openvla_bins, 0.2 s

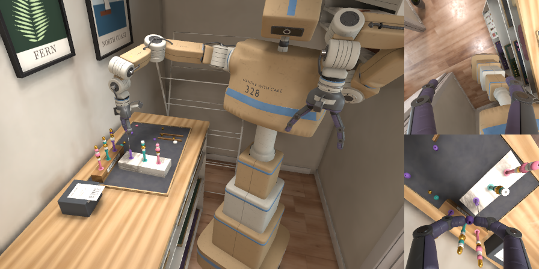R -340 -8 1136, -4 84 55, 51 49 -71, 11, tips 0 -18 130, 0 10 131. L 325 4 731, -3 84 54, -82 -34 46, 126, tips 0 75 146, 0 -74 147. Base. Camera 806, 4 -84 -54

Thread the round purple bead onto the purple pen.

132 135 120 127 124 127 0 128 128 128 128 128 128 128 128 128 128 128 128 255 128 128 128 128 128 128 128 128 128
